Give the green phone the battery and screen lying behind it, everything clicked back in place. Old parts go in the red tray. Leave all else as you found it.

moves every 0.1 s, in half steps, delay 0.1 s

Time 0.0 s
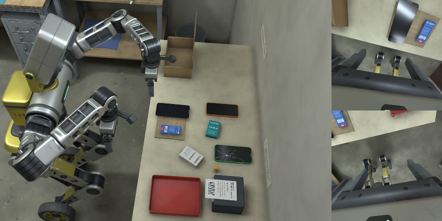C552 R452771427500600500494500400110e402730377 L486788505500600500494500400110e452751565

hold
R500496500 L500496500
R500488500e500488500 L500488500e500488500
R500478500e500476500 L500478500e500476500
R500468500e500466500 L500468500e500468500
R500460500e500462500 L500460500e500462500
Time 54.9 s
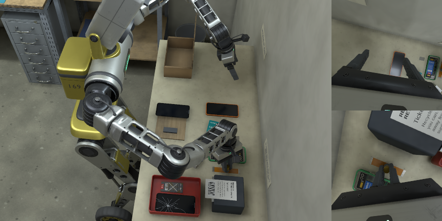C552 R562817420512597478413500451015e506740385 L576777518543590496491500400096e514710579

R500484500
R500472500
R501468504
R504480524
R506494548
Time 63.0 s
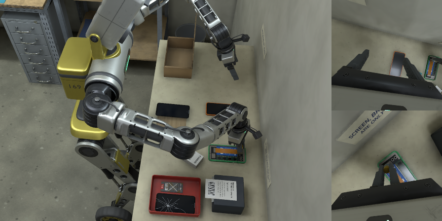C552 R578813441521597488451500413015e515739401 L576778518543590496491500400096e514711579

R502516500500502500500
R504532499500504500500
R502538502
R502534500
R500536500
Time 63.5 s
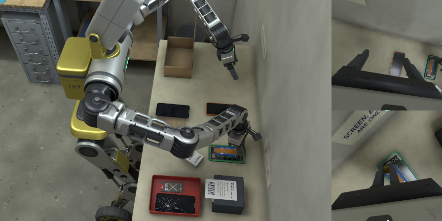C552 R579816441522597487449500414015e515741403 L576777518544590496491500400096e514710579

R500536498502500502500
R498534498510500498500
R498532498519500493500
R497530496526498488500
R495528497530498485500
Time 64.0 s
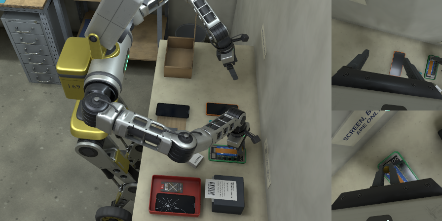C552 R579816441528596498450513415015e512742396 L576777518544590496491500400096e514711579

R495526497526500488500
R495524497521500491500
R496524499512500496500
R496522499
R496506501
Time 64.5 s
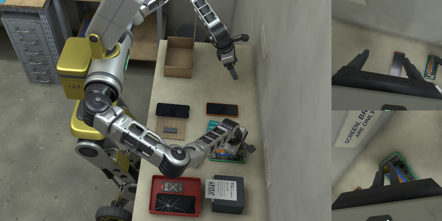C552 R578815440537592513452531418015e507743387 L576777518543590496491500400096e514711579

R496490501
R496480501491500508500
R500476502482500511500
R503484506474500514500
R503490504472500517500
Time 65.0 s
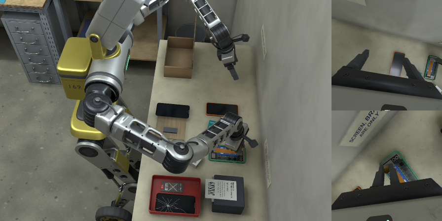C552 R578812441529596501450517415015e511739392 L576777518543590496491500400096e514711579

R500490502476500514500
R500492502482500511500
R500496502489500506500
hold
R500500498500500500500
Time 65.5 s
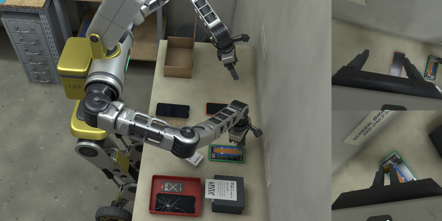C552 R578810441521597487449500414015e515737401 L576778518543590496491500400096e514711579

hold
hold
hold
R477494518500502500500
R450488539500506500500
R432486554500508500500
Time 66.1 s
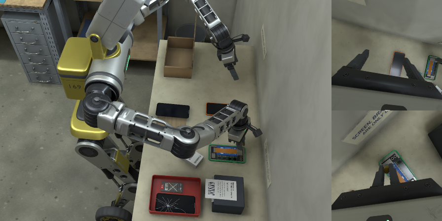C552 R575809444521597488448500414015e515736400 L576778518543590496491500400096e514711579

R421490559500510502500
R417494564500512502500
R415498564500512500500
R415500564500512500500
R415502564500510502500
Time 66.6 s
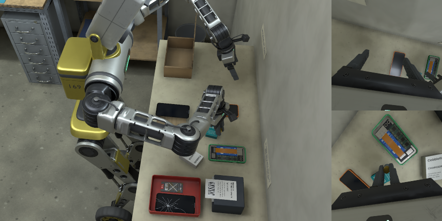C552 R555807459520597486441500420015e516736403 L576778518543590496491500400096e514711579

R415502564500510502500
R415500564500512500500
R415500564500512500500
R415500564500512500500
R415502564500510502500
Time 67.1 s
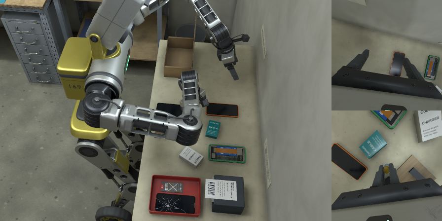C552 R531807476518597484432500426015e518738415 L576778518543590496491500400096e514711579

R419504562500508502500
R428506554
R442506544
R469504523
R491502508
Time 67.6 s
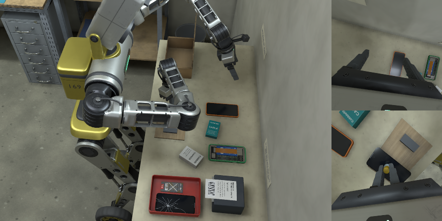C552 R509808492517597483428500430015e517743433 L576778518543590496491500400096e514711579

R500500500
hold
hold
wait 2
R500518500500502498500
R500534500500504498500
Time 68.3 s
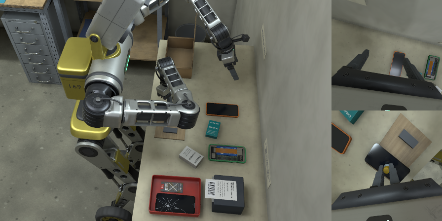C552 R509809493517597483428500431015e517744433 L576778518543590496491500400096e514711579

R500534500
R500524500
R500514502
R500508502500500500500
R500498502
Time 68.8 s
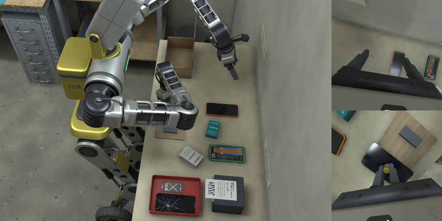C552 R509814493517597482427500432015e516746434 L576777518543590496491500400096e514710579

R500486502
R500472500
R500468500
R500480500
hold
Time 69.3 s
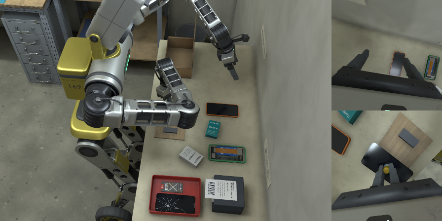C552 R509809493517597482427500432015e517743434 L576778518543590496491500400096e514711579

R500498500
hold
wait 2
R519492481
R540486461
R558490444
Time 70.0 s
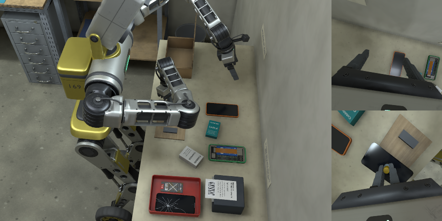C552 R511808491517597482427500432015e518742432 L576778518543590496491500400096e514711579

R570496432
R575498427500498500500
R575500427
R575500427
R575500427
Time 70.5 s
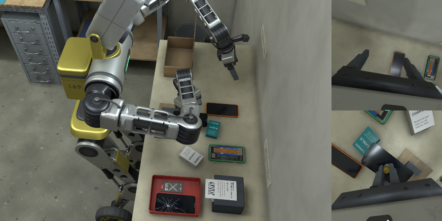C552 R530806473517597483428500431015e518738412 L576778518543590496491500400096e514711579

R575500427
R575500427500498500500
R576500429
R576500429
R575500427
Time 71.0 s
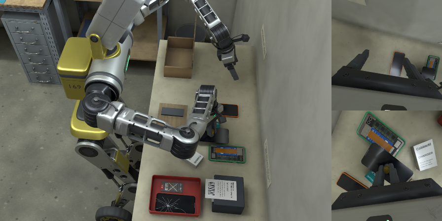C552 R551806453517597483428500430015e514735398 L576778518543590496491500400096e514711579

R572504432500498498500
R551522451
R524540476
R509532492
hold
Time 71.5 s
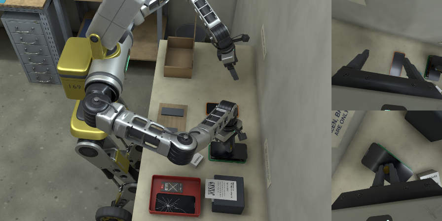C552 R566812438517597483429500430015e513738395 L576778518543590496491500400096e514711579

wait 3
R500500500
hold
hold
R494508501500500502500
R488516502
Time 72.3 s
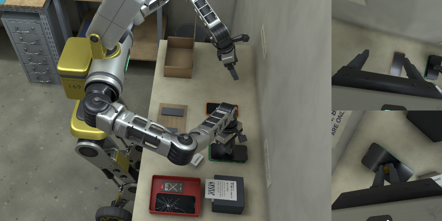C552 R567813438518597483429500430015e513738395 L576778518543590496491500400096e514711579

R492520501
R498522498
R500528498
R500536498
R499538496
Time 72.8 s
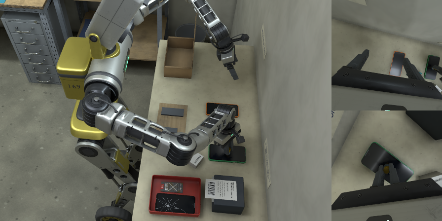C552 R565815439518597483429500430015e512739395 L576777518544590496491500400096e514710579

R499534496498498502500
R500530498493498509500
R502528498486500516500
R502524500481500523500
R500520500478500528500
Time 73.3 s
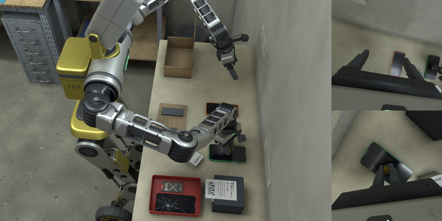C552 R566816439512596476429491430015e515740403 L576777518544590496491500400096e514711579

R500516500478500526500
R498514500481500521500
hold
R496510501
R496496501
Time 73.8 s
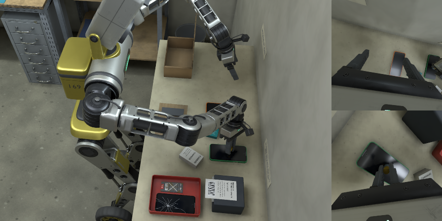C552 R566816439497592462432470433015e518741414 L576778518543590496491500400096e514711579

R496480501502498500500
R500474498509500492500
R498484498517500483500
R497490496521500478500
R498490498521500480500
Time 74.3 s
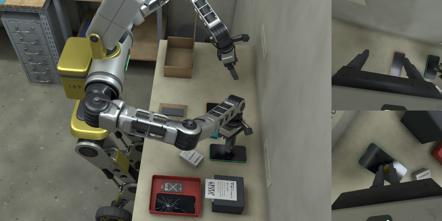C552 R566812439503595468431479431015e517738407 L576778518543590496491500400096e514711579

R498492500519500483500
R500494500514500486500
R500496500507500493500
hold
hold
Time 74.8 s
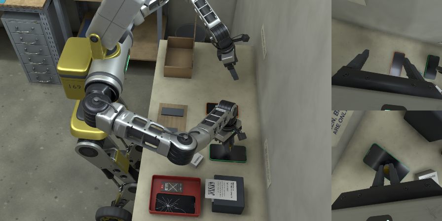C552 R565810439517597483429500429015e512736394 L576778518543590496491500400096e514711579

hold
hold
R489504484500510500500
R476508467500520500500
R469510456500526500500
R464510451500532500500
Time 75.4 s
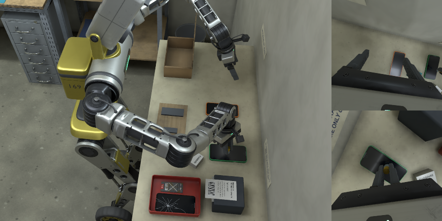C552 R562811434515597481423500437015e510736389 L576778518543590496491500400096e514711579

R463510447500534500500
R463512447500532500500
R466518453500530500500
R472524462500524500500
R484528478498514500500
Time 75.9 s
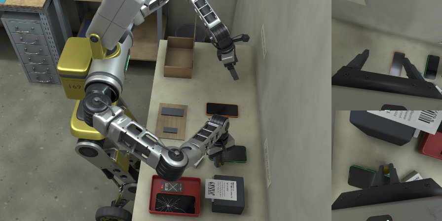C552 R552815420509597478407500462015e503738379 L576778518543590496491500400096e514711579

R495526493
R500516500500500500500
R500506500
hold
hold
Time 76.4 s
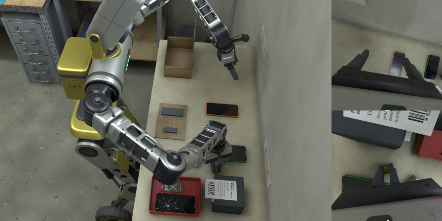C552 R551819418509597477406500466015e503740380 L576778518543590496491500400096e514711579

R500500500500500500529
hold
hold
hold
R498484500
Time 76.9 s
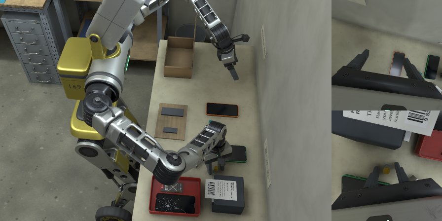C552 R551819418509597477406500466044e503740380 L576778518543590496491500400096e514711579

R496454501
R486426502
R470412503
R460416504
R458430503
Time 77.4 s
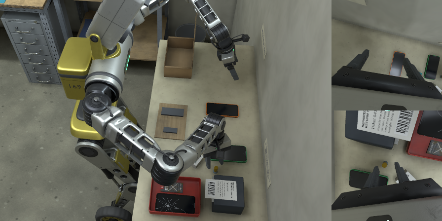C552 R547804419509597477406501466044e501733376 L576778518543590496491500400096e514711579

R470454503
R486482502
R498496500
hold
hold
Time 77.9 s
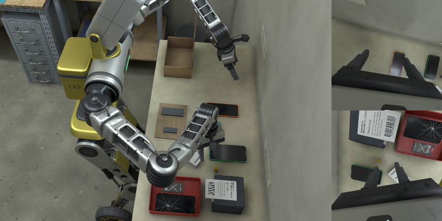C552 R541794419509597477406500466044e498728372 L576778518543590496491500400096e514711579

hold
hold
hold
hold
hold
